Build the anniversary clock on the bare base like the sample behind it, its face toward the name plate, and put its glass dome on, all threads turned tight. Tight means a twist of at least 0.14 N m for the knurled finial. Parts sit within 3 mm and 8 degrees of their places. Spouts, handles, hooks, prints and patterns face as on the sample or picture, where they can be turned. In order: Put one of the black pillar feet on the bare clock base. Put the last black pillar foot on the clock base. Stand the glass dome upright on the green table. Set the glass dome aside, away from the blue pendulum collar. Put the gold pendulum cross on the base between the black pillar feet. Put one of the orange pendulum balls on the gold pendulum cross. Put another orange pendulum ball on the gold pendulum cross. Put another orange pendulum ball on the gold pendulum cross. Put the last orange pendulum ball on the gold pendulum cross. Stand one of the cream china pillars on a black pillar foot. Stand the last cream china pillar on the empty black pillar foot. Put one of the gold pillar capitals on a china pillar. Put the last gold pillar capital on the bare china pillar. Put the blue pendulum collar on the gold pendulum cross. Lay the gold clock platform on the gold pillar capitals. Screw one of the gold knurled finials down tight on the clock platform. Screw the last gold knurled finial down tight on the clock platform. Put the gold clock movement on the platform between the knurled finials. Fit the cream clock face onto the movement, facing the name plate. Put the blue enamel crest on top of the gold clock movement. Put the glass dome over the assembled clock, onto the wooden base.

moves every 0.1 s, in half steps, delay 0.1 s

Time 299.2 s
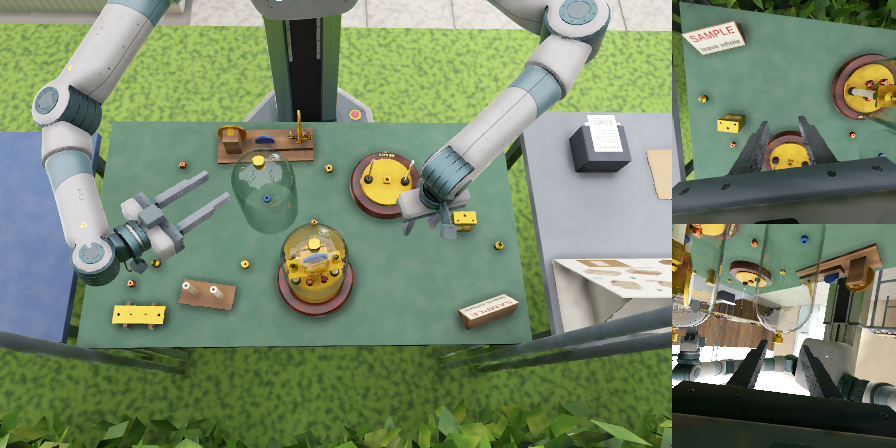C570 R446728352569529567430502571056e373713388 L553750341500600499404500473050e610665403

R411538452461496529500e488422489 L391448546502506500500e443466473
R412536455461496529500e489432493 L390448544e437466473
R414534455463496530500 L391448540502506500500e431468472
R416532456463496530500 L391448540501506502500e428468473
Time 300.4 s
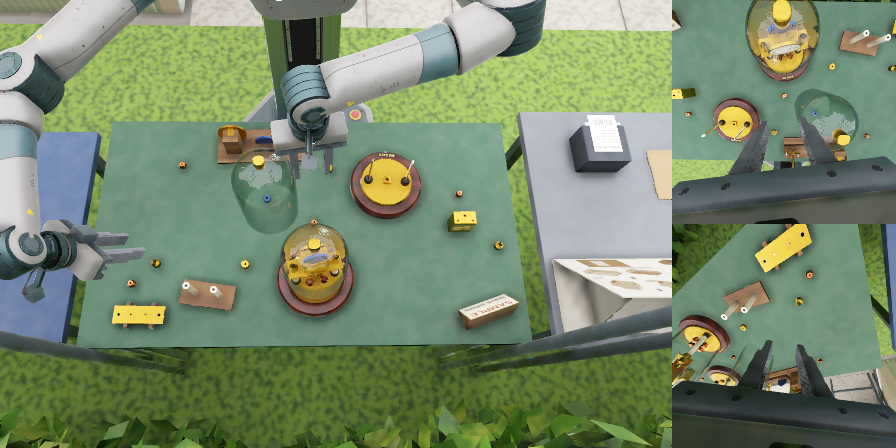C570 R400750326530591530421507561040e364691390 L494723361501600500401501483050e572645392

R437590465465494530500 L397474531500504500500
R446606470467494531500 L399488530
R461616475470494527500 L421514527500502500500
R477622484475496525500 L446530519500502502500
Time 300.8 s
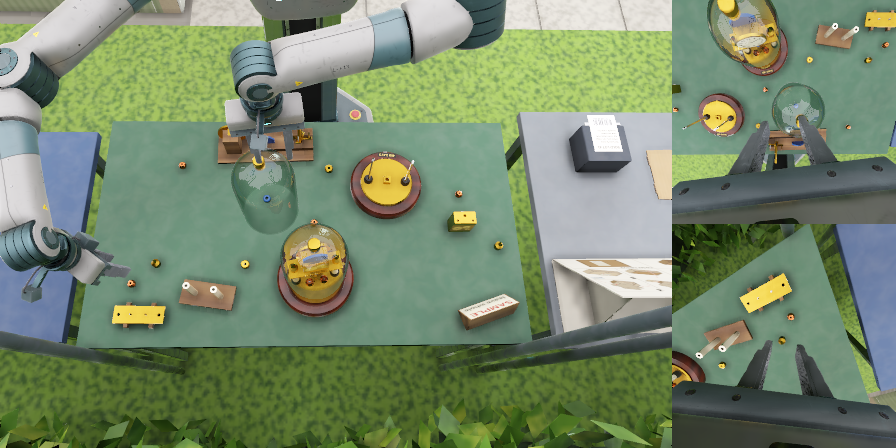C570 R387768318509599509418503557040e359697395 L473718366501600500401501485050e552642391

R489608493 L475534510
R500586500492498508500 L493524504
R501556502
R501532502 L501504504
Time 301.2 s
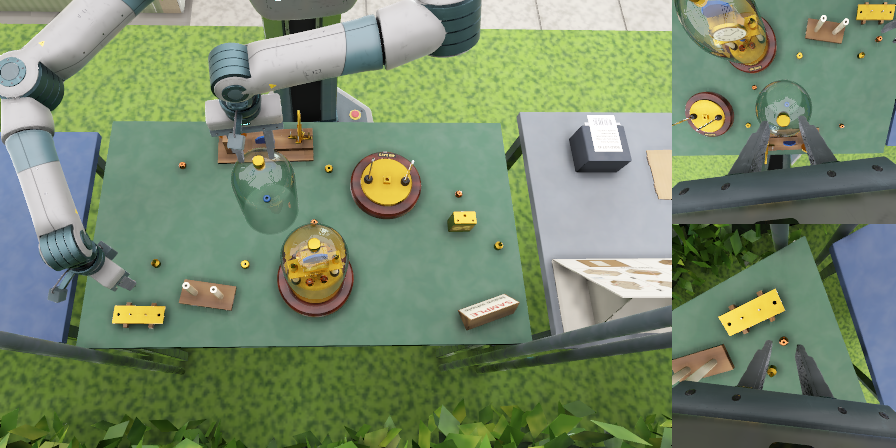C570 R385787316500600500416500555040e359703396 L468724368500600500401500486050e550645390

R500512502 L501500504
R501502502
hold
hold
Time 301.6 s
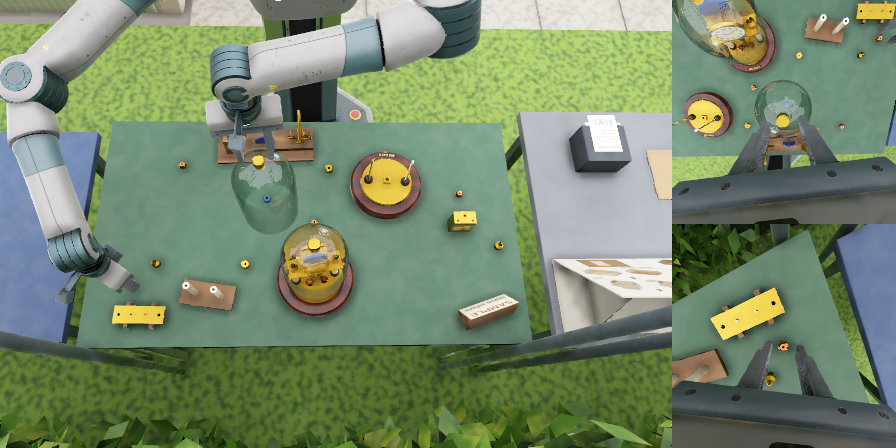C570 R385790316500600500416500555040e359704396 L468724368500600500401500486050e550645390

hold
hold
L503498503
R503496503 L505498503
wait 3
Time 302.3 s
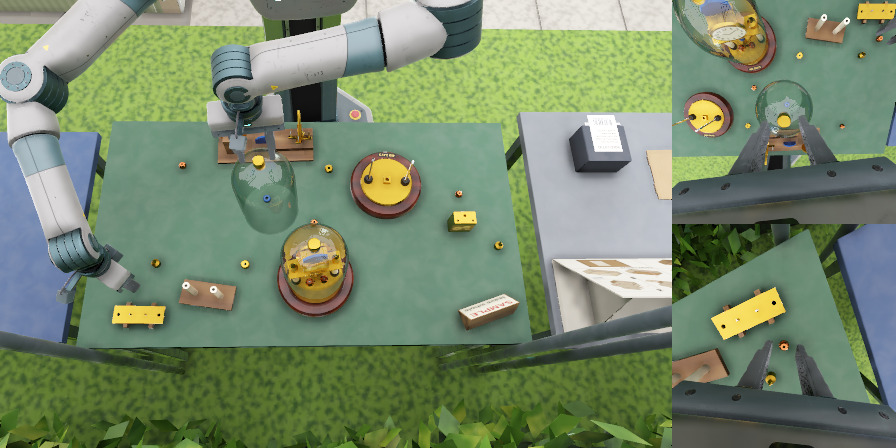C570 R385790316500600500416500555040e359704396 L468724368500600500401500486050e550645390

R501496502
hold
L501502502
L501512502
L501526502e493514494
L501536502e494518492
L503536503e494518492
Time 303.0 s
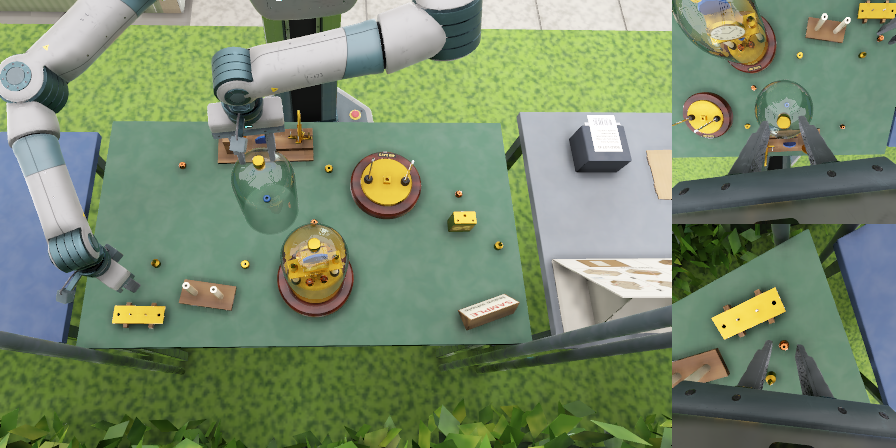C570 R385790316500600500416500555040e359704396 L468726368500600500401500486050e550646389

L501526502
L503514503
L501506502
hold
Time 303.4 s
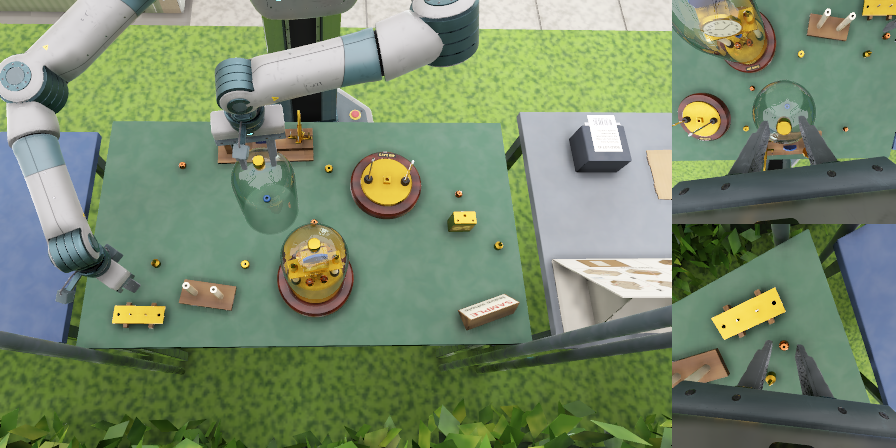C570 R385790316500600500416500555040e359704396 L468732368500600500401500486050e550649388

hold
L501498502500500500460
L503498503500500500460
L503498503500500500460
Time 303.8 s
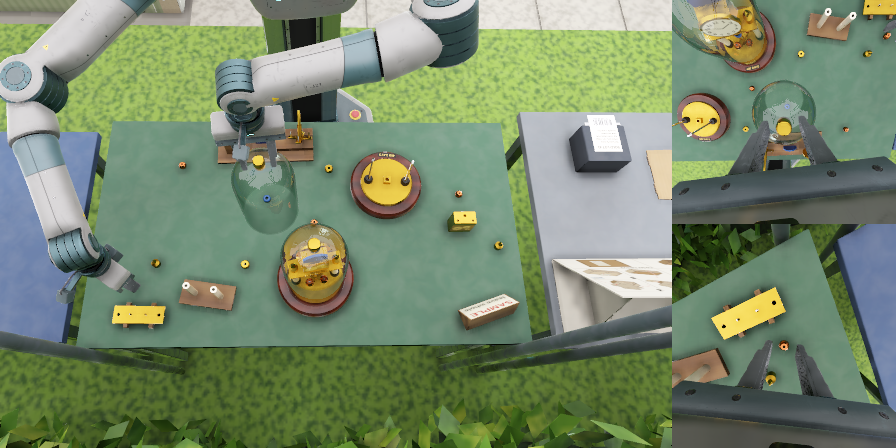C570 R385790316500600500416500555040e359704396 L468732368500600500401500486049e550649388

L501498502500500500490
L501496502500500500490
L501484502500500500490
L503466503
L501438502
